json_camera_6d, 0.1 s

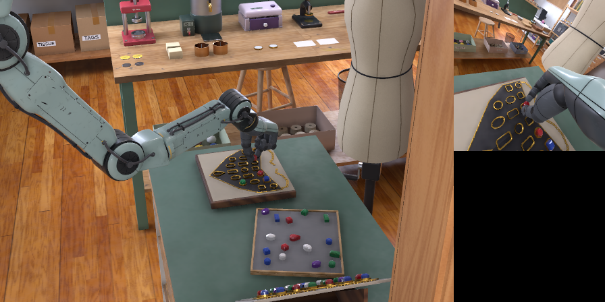R 81 10 1871, -3 80 59, 68 -42 60, 3, tips 20 41 148, 21 72 150, 8 53 84, -13 49 75. Camera 993, -3 -87 -49
{"arm": {"position": [0.081, 0.010, 1.871], "rotation": [-0.733, -0.422, 0.534, 0.680, -0.418, 0.603], "gripper": 0.003, "thumb": [0.020, 0.041, 0.148], "index": [0.021, 0.072, 0.150], "middle": [0.008, 0.053, 0.084], "ring": [-0.013, 0.049, 0.075]}}

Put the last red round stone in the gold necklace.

{"arm": {"position": [0.082, 0.015, 1.874], "rotation": [-0.733, -0.425, 0.531, 0.680, -0.424, 0.598], "gripper": 0.000, "thumb": [0.019, 0.043, 0.148], "index": [0.021, 0.070, 0.149], "middle": [0.008, 0.053, 0.084], "ring": [-0.013, 0.050, 0.075]}}
